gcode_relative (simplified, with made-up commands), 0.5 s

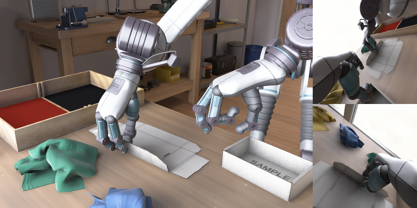R 671 -355 30, -16 3 -99, 95 -28 -16, 1, tips 22 46 153, 30 67 155, 6 67 154. L 635 -129 93, 8 -11 -99, -58 80 -14, 36, tips 23 -19 141, 23 -97 142, 8 -54 93. Camera 1245 -22 401, -85 -37 -38, -40 92 0

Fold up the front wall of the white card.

T1 G91 G1 X0.0 Y0.0 Z0.0 A0.0 B0.0 C0.0 S23.8
T1 M100 (thumb) -0.1 -10.7 0.1
T1 M100 (index) -0.1 11.8 0.0
T1 M100 (middle) 0.0 12.1 0.0
T2 G91 G1 X0.0 Y0.0 Z0.0 A0.0 B0.0 C0.0 S35.5
